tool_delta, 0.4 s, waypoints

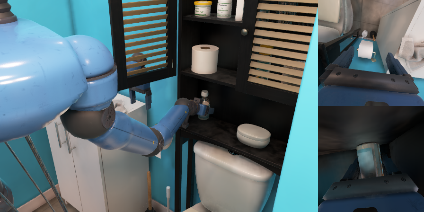R 215 636 1237, 55 42 72, -80 0 60, 63. L -101 624 1278, 0 100 0, -77 0 64, 94. Camera 1576, -1 45 89, 100 2 0

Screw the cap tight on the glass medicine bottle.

R497499498500500500485 L500500500500500498500
